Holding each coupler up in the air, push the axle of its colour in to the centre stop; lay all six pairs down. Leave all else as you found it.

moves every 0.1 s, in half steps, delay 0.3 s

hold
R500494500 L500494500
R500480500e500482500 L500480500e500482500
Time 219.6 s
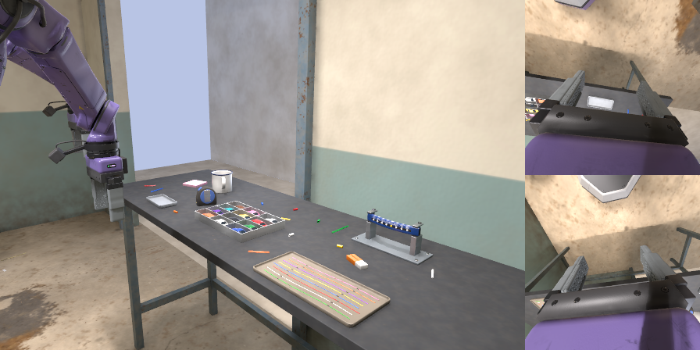C513 R416569445500600500435500576094e415468375 L359554541500600500435500576094e333467467

R500462500e500464500 L500462500e500464500
R500450500e500450500 L500448500e500450500
R498450499e500450500 L498450499e500450500
R500458500e501454503 L500458500e502452501
R500476500e501470503 L500476500e502470501
hold
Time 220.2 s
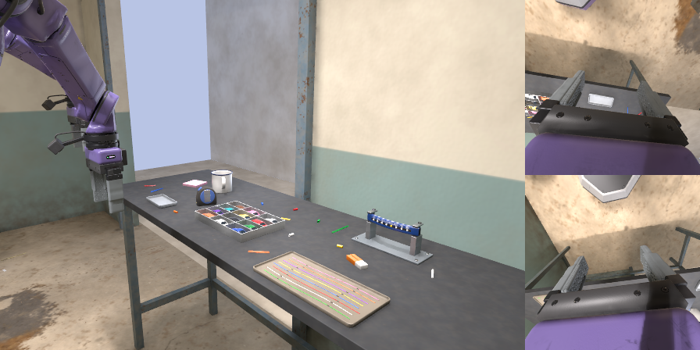C513 R416561445500600500435500576094e415461375 L359545541500600500435500576094e333460467

hold
hold
hold
hold
B500500508
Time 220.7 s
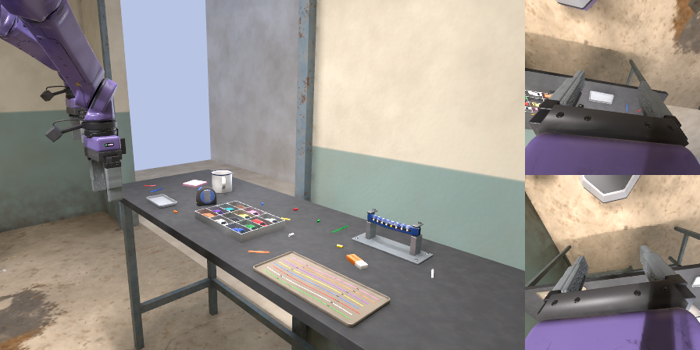C513 R416558445500600500435500576094e415457375 L359543541500600500435500576094e333456467

B500500523
L497500501 B500500536
B500500538
B500500526
B503500511
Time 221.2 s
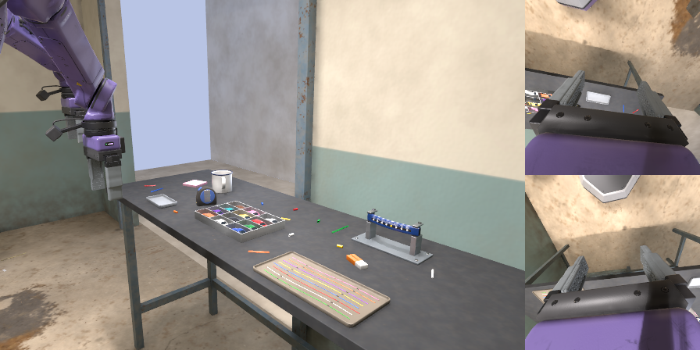C513 R413558449500600500431500572094e416457379 L351542541500600500431500572094e329456467

L507498497 B513500505
R506500499 B527500508
B540500515
B550501520
L500504507 B558501524
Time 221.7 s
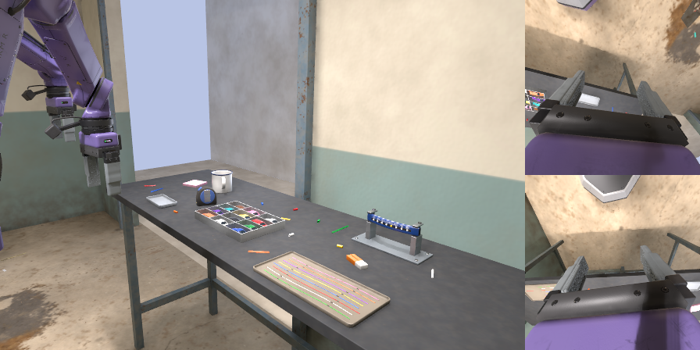C513 R413558456500600501427500568094e421457388 L345542544500600501427500568094e328456470

B563501525
B563501525
B560501524
B553501521
B544501518
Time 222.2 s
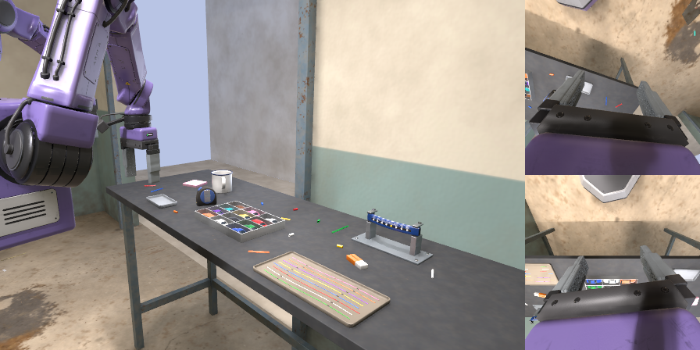C513 R429558489500600500421500561094e441457417 L354542570500600500421500561094e342456491

L498498496 B532501513
B518500506
hold
hold
hold
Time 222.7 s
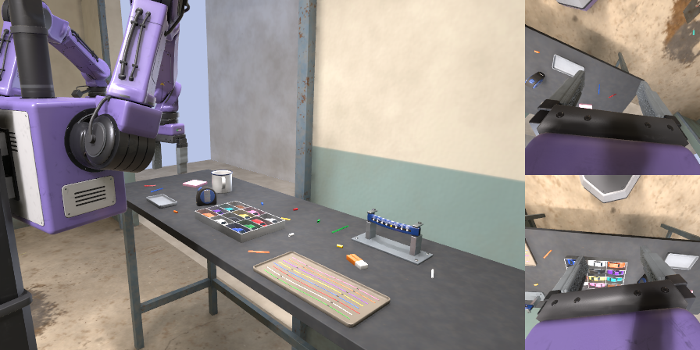C513 R436558506500600500418500557094e453457438 L357543584500600500418500557094e350456506

hold
hold
hold
L502502497
L507506493497498501500e500502504
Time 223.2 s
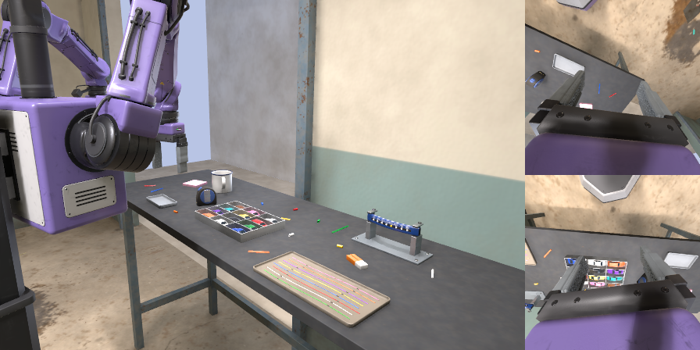C513 R436558506500600500418500557094e453457437 L357542584500600500418500557094e350456506

L516516489493494503500e500504512
L525528487489492507500e499506521
L535540482487488509500e500508526
L543548473485486512500e499510532
L550550465484484514500e498512537
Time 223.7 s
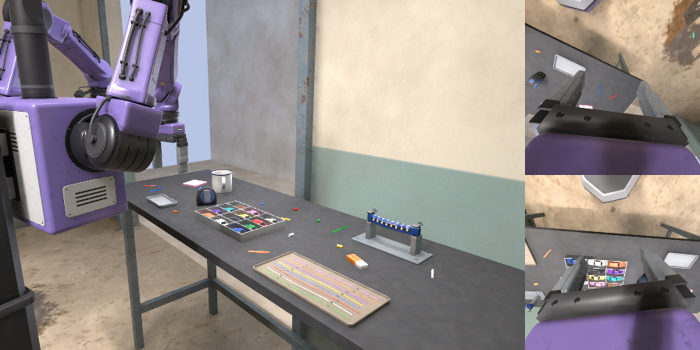C513 R436558505500600500418500557094e453457437 L359545582498600496416500555094e350457508

L557554458485482516500e497514543
L564556455487480518500e497518546
L570556449488478519500e495522549
L572552446493474519500e496524552
L574546443497472519500e493526552
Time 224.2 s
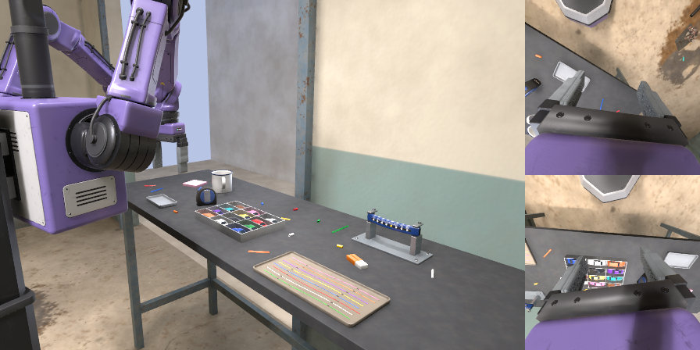C513 R436558505500600500418500557094e453457437 L371557574488598484410496543094e350460516

L574540443501470517500e492530554
L575532445505470515500e490534553
L574524450510466514500e489536552
L572516453514464511500e490536550
L571508459519460507500e488536549
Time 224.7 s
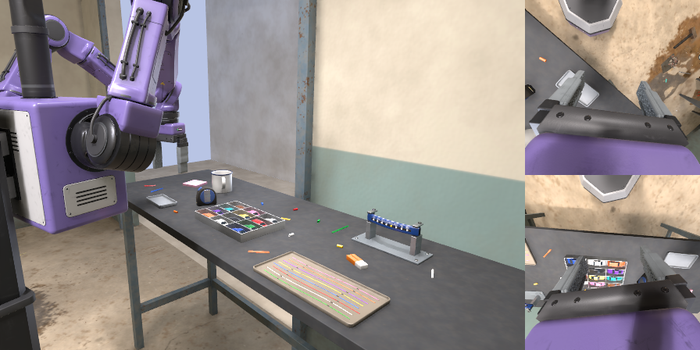C513 R436558505500600500418500557094e453457437 L388567561477595478404482523094e350466528

L569500466521456504500e487536546
L566492473522454499500e485538543
L565486480522452495500e485538538
L561482486521452492500e485536535
L557476491521450489500e485534531
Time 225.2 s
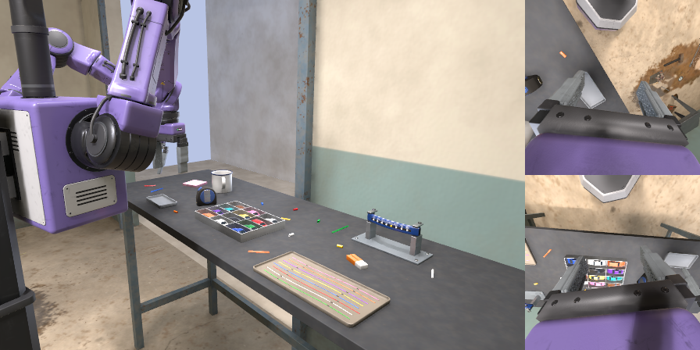C513 R436558505500600500418500557094e453457437 L404569552477596484404475489094e347475539

L553474495519452488500e485532528
L547472501516454486500e484530525
L540472504514456485500e486528522
L535472505511460486500e487524518
L527474505510466488500e489520514
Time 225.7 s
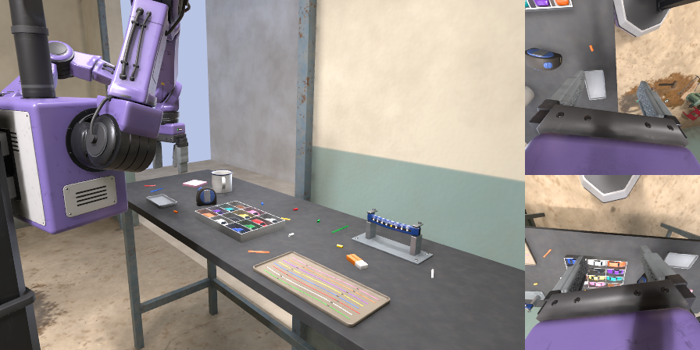C513 R436558505500600500418500557094e453457437 L417564551489599494414487451094e345482546

L523478505506472490500e493516512
L516484505505480492500e494514510
L511490505503486495500e496510507
Le496504502
hold
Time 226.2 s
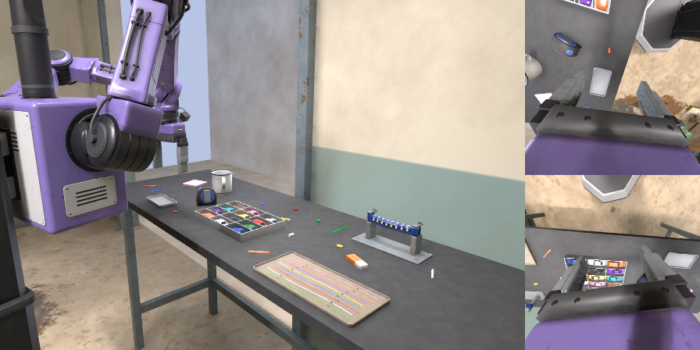C513 R436558505500600500418500557094e453457437 L424558552499600500430499429094e342487549

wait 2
R498500496499494502500
R494498491497484505500
R486496484495468508500e540510500
R483492478493452512500e562518499
R484488473492436516500e582530497
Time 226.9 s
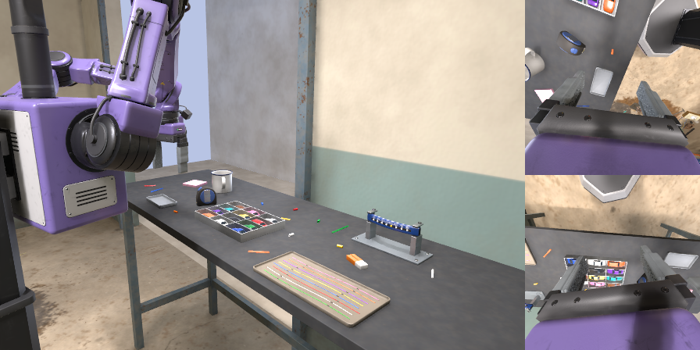C513 R436558505499600499416499554094e455457437 L424558552500600500431500427094e342487549

R490484470494422520500e597542493
R500478469498412522500e610556487
R515474472504404524500e617570479
R535474475511400524500e618584470
R556476479518400521500e614598461
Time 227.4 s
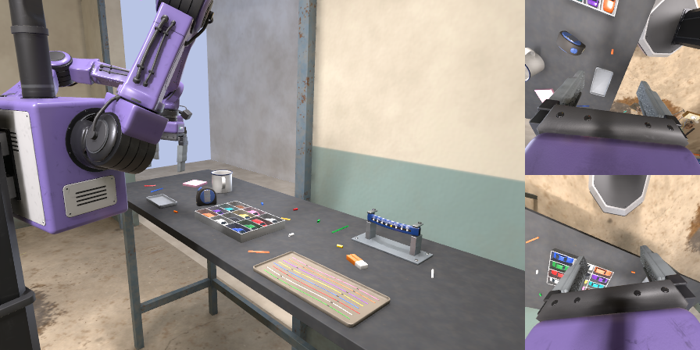C513 R433556500490599492401491512094e473465436 L424558552500600500431500427094e342487549

R577482483523402517500e606610451
R598490484525408509500e592616440
R618500482527416503500e575616427
R632508475525426497500e557612418
R640516465523436491500e539604411
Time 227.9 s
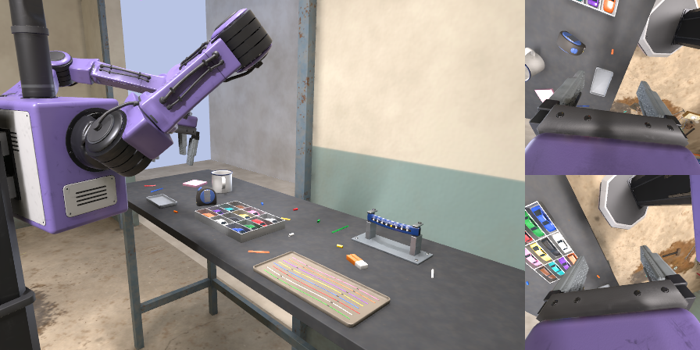C513 R444550494480598492425480437094e499487426 L424558552500600500431500427094e342487549

R641522457519444486500e522592410
R635526448512454481500e508578413
R622524442506462480500e498564421
R605522443500470481500e493550432
R585518447499476483500e489538446
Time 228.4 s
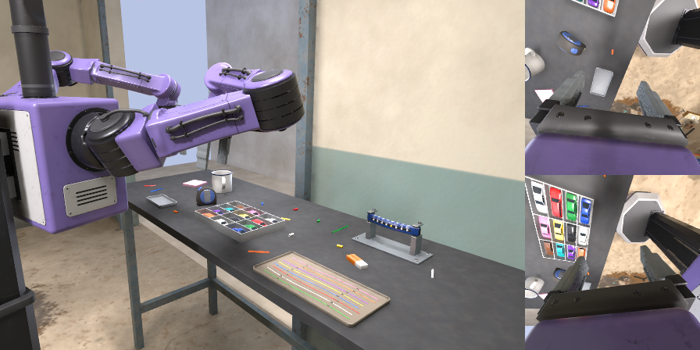C513 R475553487486599501469497405094e508511405 L424558552500600500431500427094e342487549

R562514459497484486500
R539508472496490491500
hold
hold
hold
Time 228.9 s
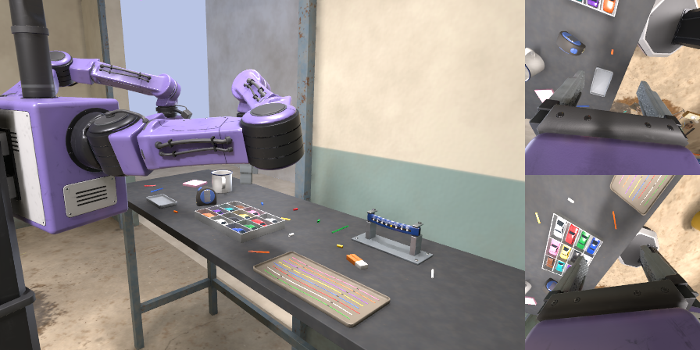C513 R496557475499600501490501401094e506519393 L424558552500600500431500427094e342487549

R500500500
hold
R500502500500500500460 L500502500500500500460
R500514500500500500460 L500514500500500500460e502496497
R498532499500500500460 L500534500500500500460e508492495
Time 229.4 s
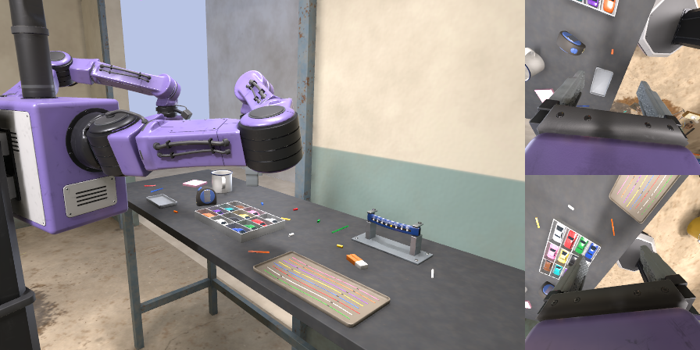C513 R497558474500600500491500400094e506519393 L424558552500600500431500427094e342487549

R500566500500502500469 L500564500500500500469e518488490
R500594500 L501594498e531488489
R500616500 L501616498e544492487
R500622500 L500622500501500498500
R500616500503500499500 L499614502
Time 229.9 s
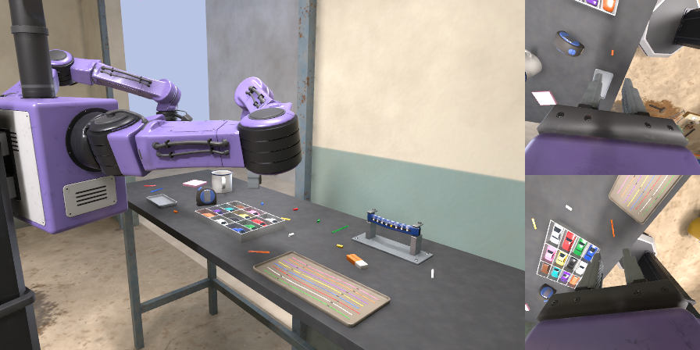C513 R497566474500600499490499400029e505522392 L424566552500600500431500427030e346486548

R499600502 L497598501
R497570501 L498570499
R498542499 L500542500
R500520500 L500520500
L500508500
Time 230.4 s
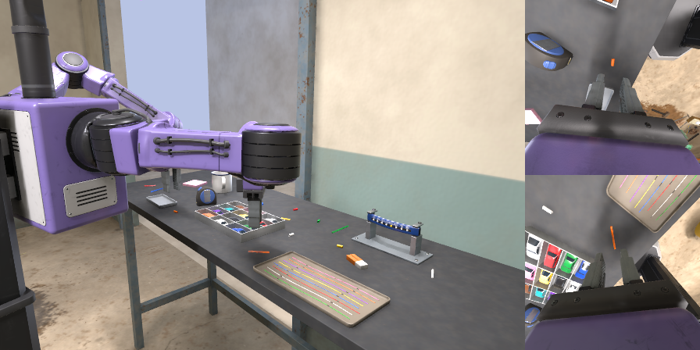C513 R497591475500600500490500400029e506526392 L424591552500600500431500427030e355490549

hold
R500500500
hold
hold
R502510497500500500489 L500510500500496500492
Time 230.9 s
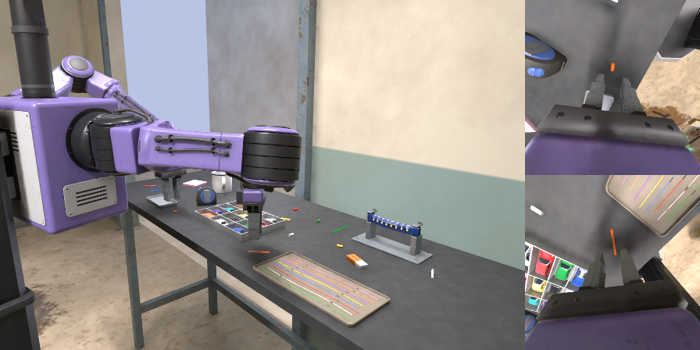C513 R497595475500600500490500400029e506526392 L424595552500600500431500427030e356491549

R505522496 L501522498500492500500
R509536494 L503536499500488500500e529504492
R510542495500502500500 L503542499500486500500e537500486
R509536494 L503534499500490500500e536498485
R505522496 L501522498500494500500e524498489
Le511498493
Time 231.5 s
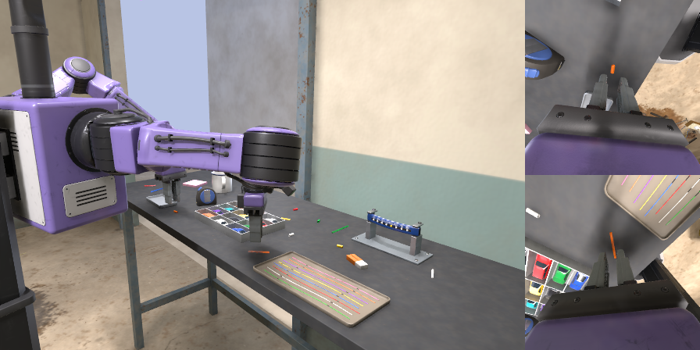C513 R498600474500600500490500400018e506527392 L425600552500600500435500424022e360492548

hold
R499500502 L499500502
hold
hold
hold
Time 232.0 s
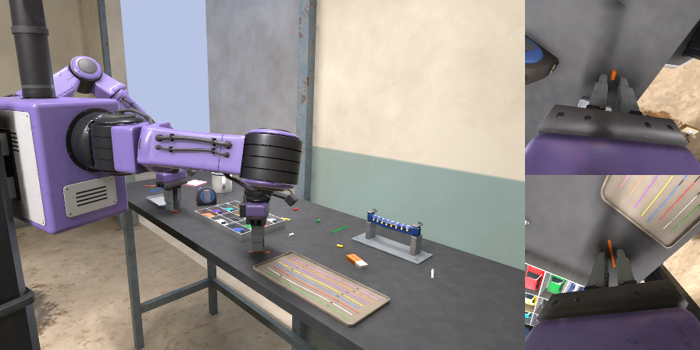C513 R499603473500600500489500401018e506528392 L425603552500600500438500421022e363492546

R500502500 L500502500
R500504500497500501500 L500506500
R500506500 L500508500
R500506500 L500506500
R500506500 L500504500
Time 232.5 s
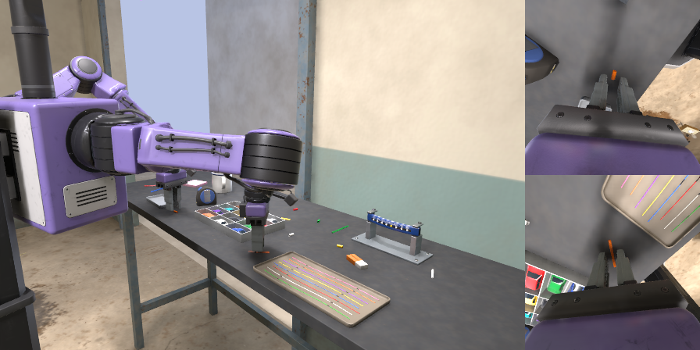C513 R499604473500600500489500401018e506528392 L425604552500600500438500421022e363492547

R500504500 L500504500
R500504500 L498506499
R500504500 L500506500
R500506500 L500506500
R500506500 L500504500
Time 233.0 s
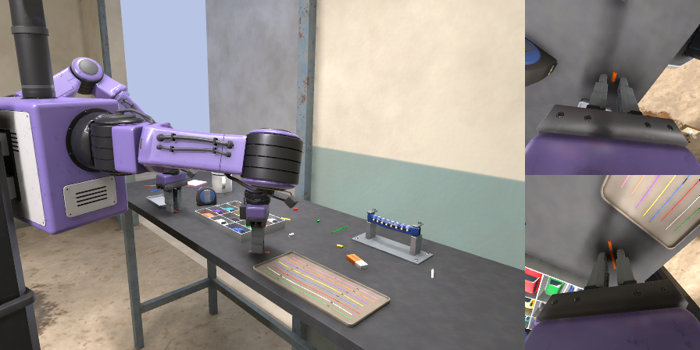C513 R499605473500600499489499401018e506528393 L425605552500600500438500421022e364493547

L500504500
R500504500 L500504500
R500504500 L500506500
R500506500 L500506500
R500500500 L500500500
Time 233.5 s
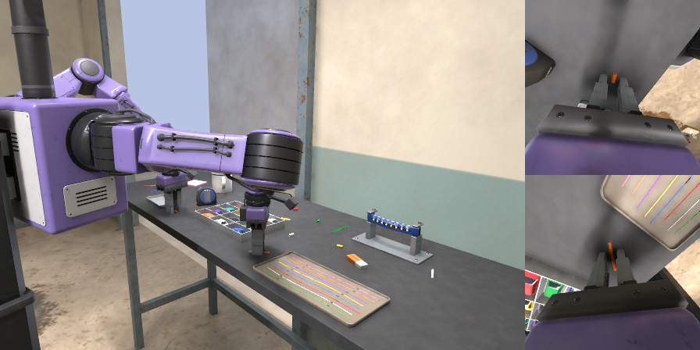C513 R499606473500600499489499401018e506528393 L425606552500600500438500421022e365493547

hold
hold
hold
hold
hold
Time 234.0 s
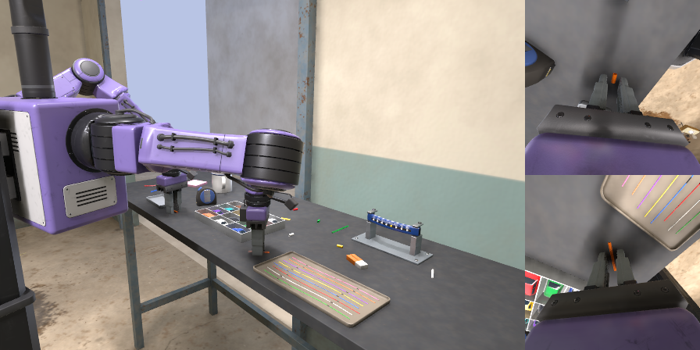C513 R499606473500600499489499401018e506528393 L425606552500600500438500421022e365493547

R497498501501500498500 L497498501
R497498501503500499500 L497496501499500502500
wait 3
R500500500500500500481 L500500500500500500478
hold
hold
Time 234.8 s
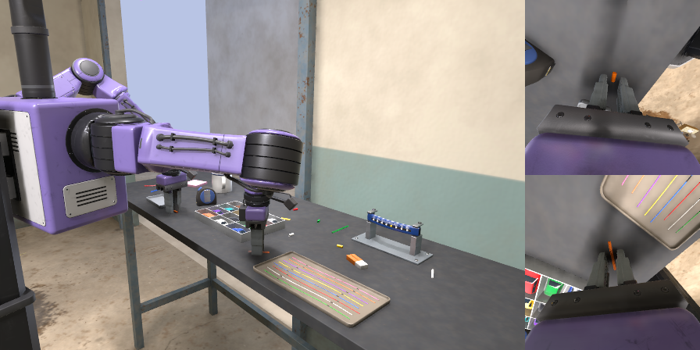C513 R499606473500600500489500401018e506528393 L425606552499600500438499421022e364493547

hold
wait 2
R500492500 L499494502
R500484500 L500488500
R497468501503494502500 L500476500500506496500
R494454506507488504500 L502466501503512492500
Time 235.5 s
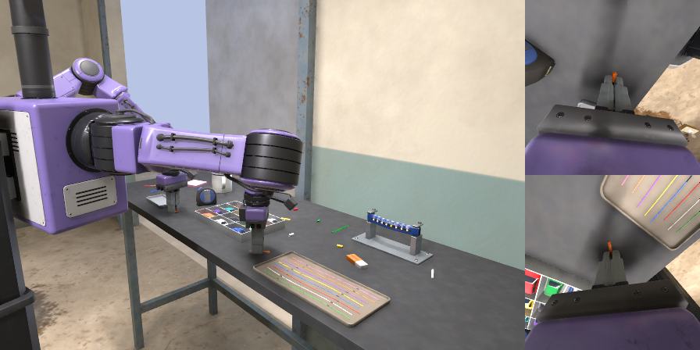C513 R499606473500600500489500401003e506528393 L425606552499600500438499421006e364493547

R483444515512480507500 L503458502504520486500
R471444527515474510500 L506458502505526482500
R453454544519468512500 L506458502504532479500e443486511
R439466559520466513500 L508458503505534477500e437492514
R428476568520464513500 L508458503506536475500
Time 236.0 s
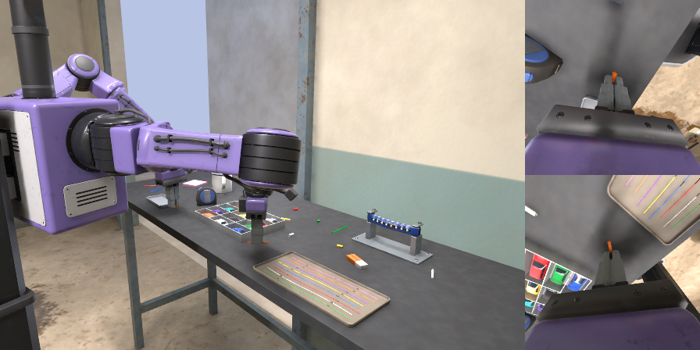C513 R497597475497600505498505400003e505526390 L425599553506600501432505427006e358488546

R425480571521464511500 L508458503506536475500
R424480572522464514500 L507456500506536475500
R422480571522466514500 L507456500506536475500
R424482572522466514500e514504556 L507456500506536475500
R422482571523464512500e512506560 L506456499505536477500
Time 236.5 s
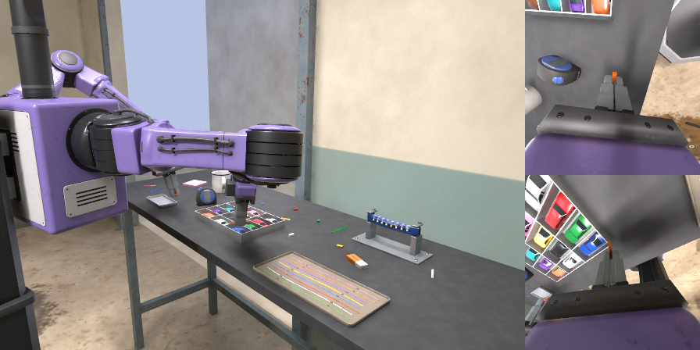C513 R481590491483597519526523406003e508525399 L427588553526596501416524451006e344487549

R422482571522464514500e507510561 L506456499505536477500
R422480571522464514500e506510565 L508456498506536475500
R423480570522466514500 L510462499506536475500
R423480570524466515500 L514466504506536475500
R423480570524464515500 L521474508506536475500
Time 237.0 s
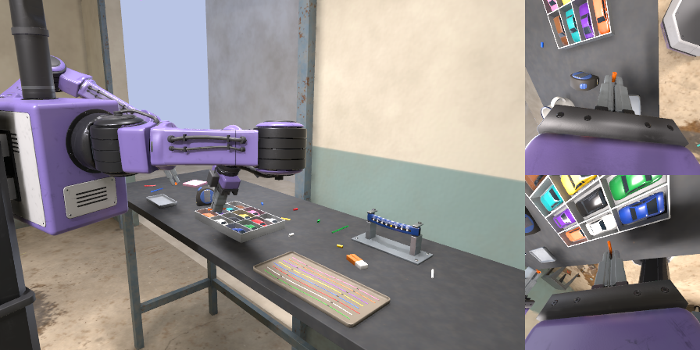C513 R465586505468591527546540420003e510526413 L429579553542591496412540476006e329492552

R423480570523464512500 L526482514506536475500
R423480570523464512500e487528577 L530494516506536475500
R423480570522466514500 L530502516506536475500
R427482567522468514500 L524512510506534475500
R433484564520470513500 L517520503505532477500
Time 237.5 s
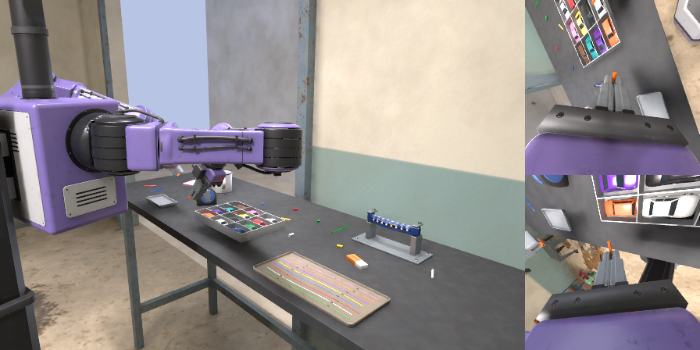C513 R445580523449581530561558447003e509529431 L434573555558580485419559506006e322503555

R448488557515476510500 L509522494505526482500
R465492549512482507500 L504518486503518488500e494542506
R483498534 L500512481503510492500e492524502
R496500521503496502500 L497506482
R502500511 L496502488
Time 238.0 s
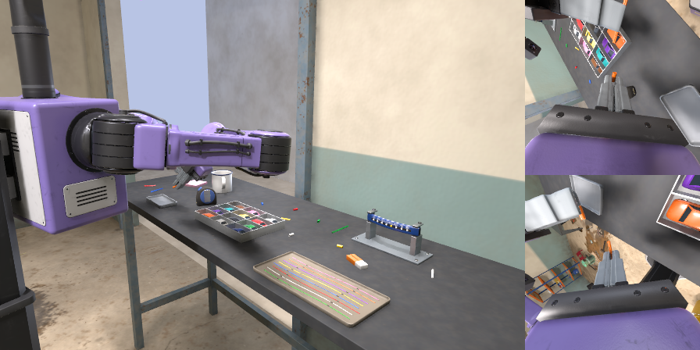C513 R431577537436572527565570470003e504535446 L437576555565571474433570526006e322515558

R503500507
L499500497
hold
hold
hold
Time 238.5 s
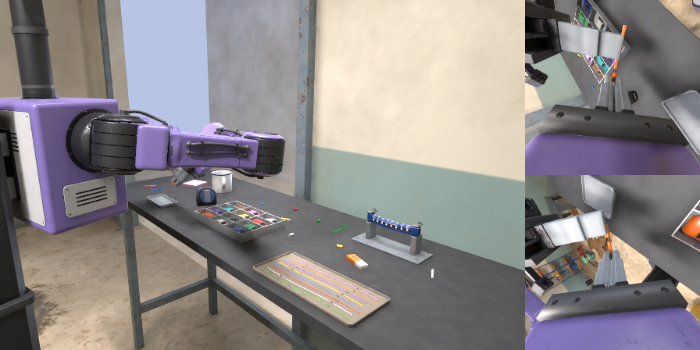C513 R431577540435571527565571472003e502536449 L437577553566570473435571527006e321516558

R499500502
R500500504
R500500507
R503500507
R503500507
R503500507
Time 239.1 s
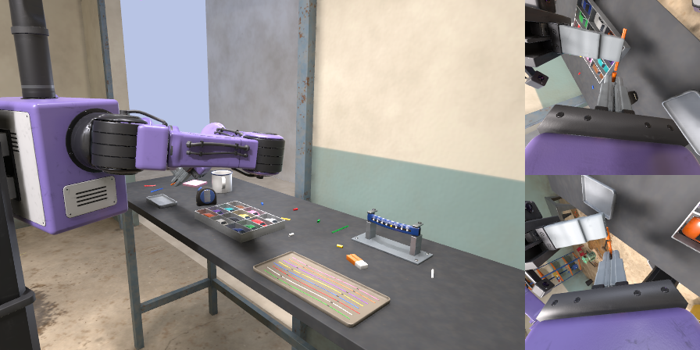C513 R431577541435571527565571472003e502536449 L437577553566571473435571527006e321516558

R502500508
R504500512 L499500497
R505500515
R507500519
R511500521
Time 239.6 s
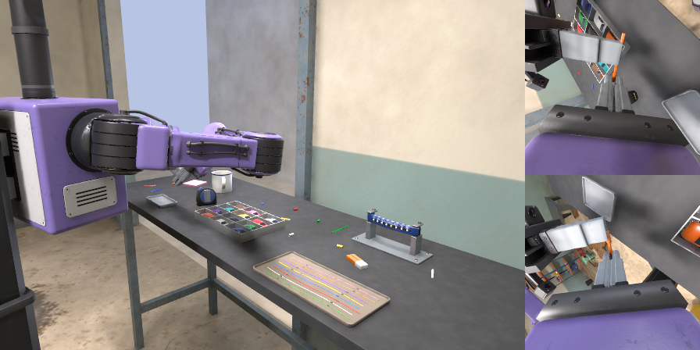C513 R432577542435571527565571472003e501536451 L437577553566571473435571527006e321516558

R511500521
R508500517
hold
R503500502e502508494
R500500493
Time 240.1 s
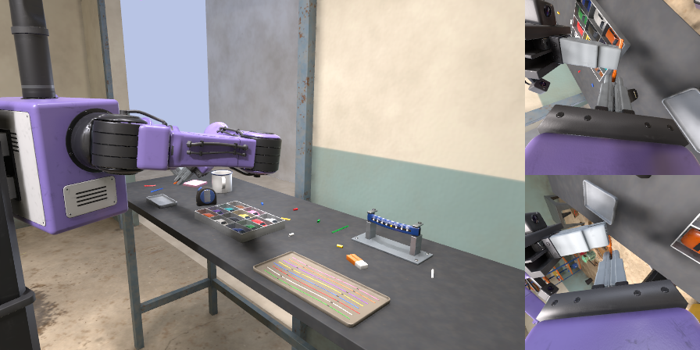C513 R432577545434571525565571473003e500536453 L437577555566571475435571527006e321515558

R498500492
hold
hold
hold
R501500503502500501527
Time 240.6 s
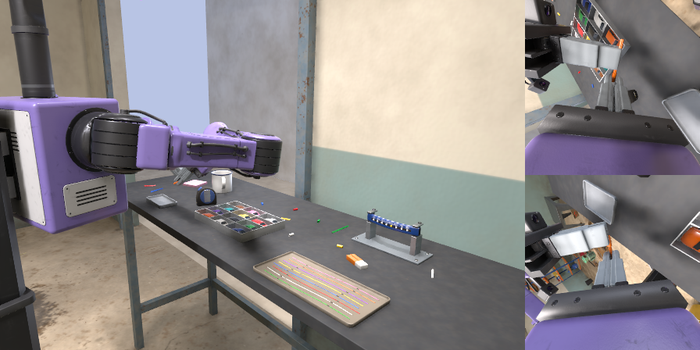C513 R432577543435571527565571472003e501536451 L437577553566571474435571527006e321515558

hold
hold
hold
R501498498
R505494496 L501500503
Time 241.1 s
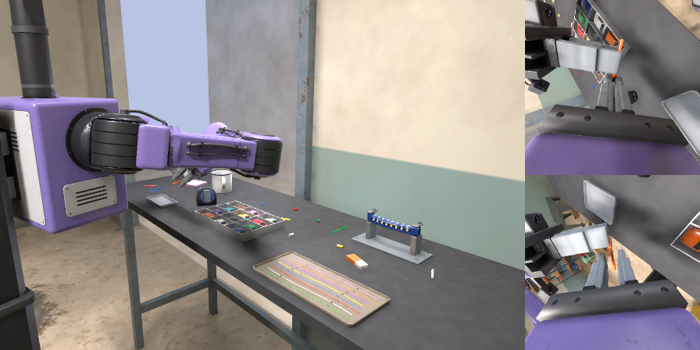C513 R432577544434570527565571473030e501537451 L437577553566571473435571527006e321516558

R512488489499500497500 L502500504
R529482473497500493500 L502504504501500506500
R547478456494500487500 L502510504504498509500
R564480436491500477500 L502520497505496518500
R576488420487500468500e527458439 L502530489509494527500
R585496410484500462500 L499538483511492535500e560454498
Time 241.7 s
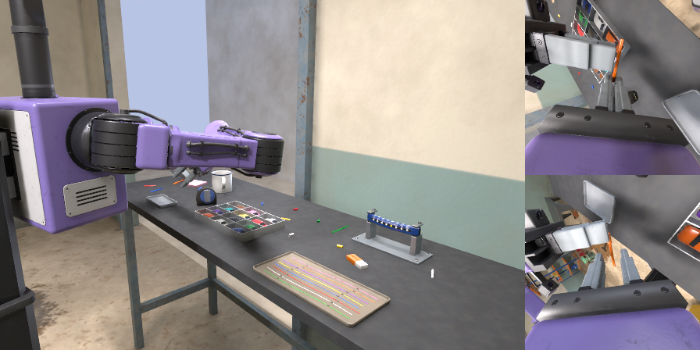C513 R436575541436572527567569472030e503533447 L437578553564572473434570527006e322515558

R590498406482500460500 L496542483513490539500
R593498405482500458500 L495544485512488541500
R593498405482500458500 L493544489512490541500
R593498405480500457500 L492546495512490541500
R592496407479500458500 L491548499512490541500
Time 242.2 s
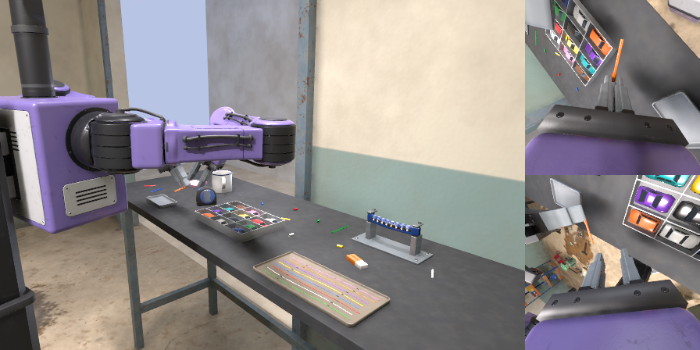C513 R454573522457588519582547466030e509524432 L437586551547587482418550527006e336505558

R588494409481498459500 L490548501512490541500e587486479
R580496418483498463500 L489546502513490539500e583496477
R562496435486500470500 L489544502511492535500
R544498457489500479500 L493540503511494528500
R524498477 L494534501507496519500
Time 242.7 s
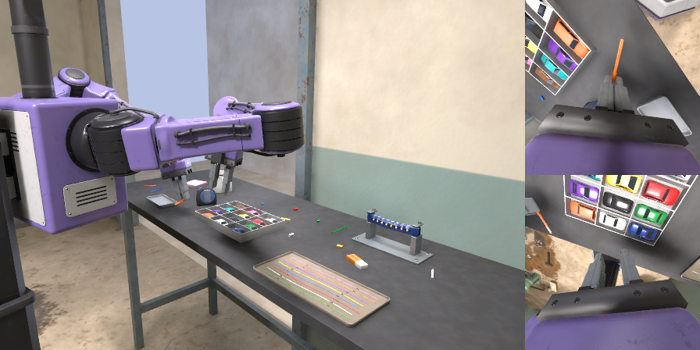C513 R474572501488599506591513462030e510517417 L435597550517598493404518523006e355500553

L497526501504498509500
L498518499
L500512500
hold
L500502500500500500524
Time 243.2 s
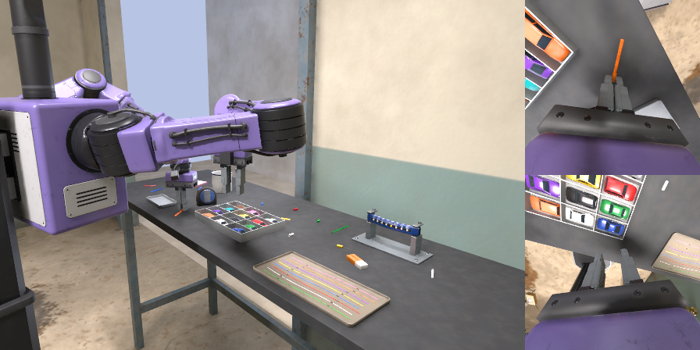C513 R482572493500600501592501461030e509516413 L434605550500600499402500520006e365502550

hold
hold
hold
hold
hold
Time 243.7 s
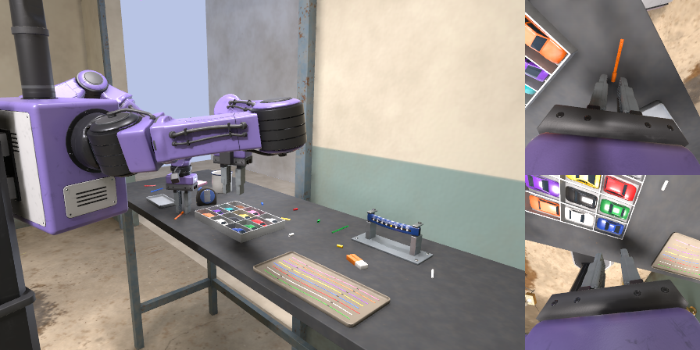C513 R482572493500600501592500461030e509516414 L434606550500600499402500520030e366502550

L500494500
L500484500500498500500
L500462500500494500500
L500440500500490500500e482468495
L504416505500486500500e479460492
L511406509500482500500e481458488
L525414520500478500500e501468484
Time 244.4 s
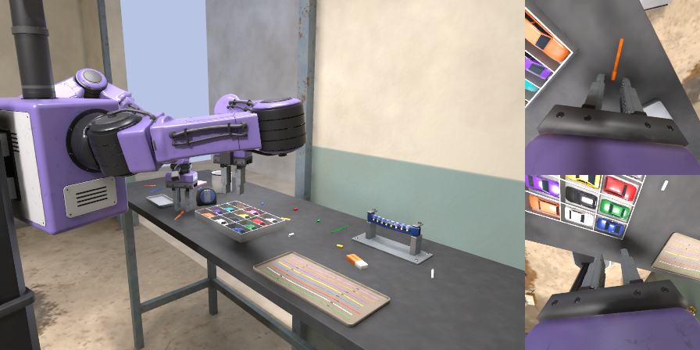C513 R482572493500600500592500461030e509516414 L434602550500600499402500518030e364498549

L537432528500478500500e515482484
L539458532502482501500e525498487
L533478526502488501500
L521492516
hold
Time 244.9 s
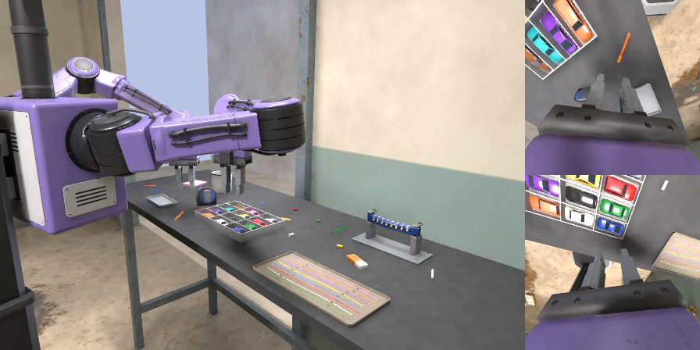C513 R482572493500600501592500461030e510516414 L439583554500600500400500503030e364492546

L501498503
hold
hold
hold
B500500499
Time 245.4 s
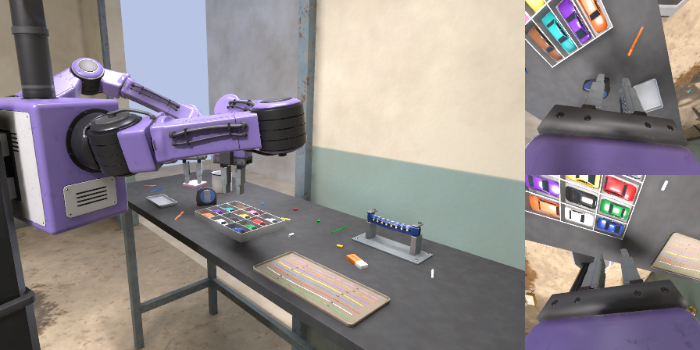C513 R482572493500600501592500461030e510516414 L442581557500600500400500499030e366493546

B500500493
B500500482
L501500498 B500500468
R502500497 B500500455
L505500496 B500500443
R500500496 B500500435
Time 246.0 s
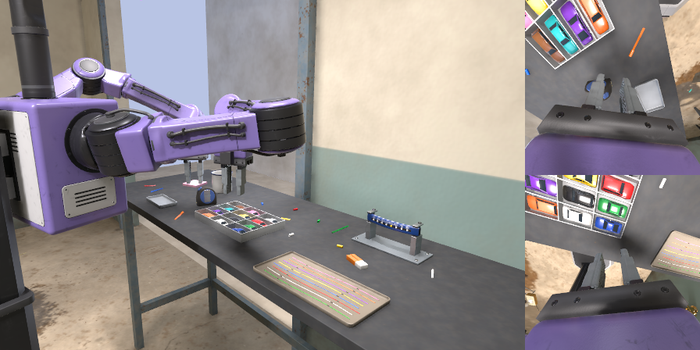C513 R483572490500600500591500458030e508516407 L446581555500600500400500502030e371493546

B500500428
B500500424
R501498498 B500500422
B500500423
B500500425
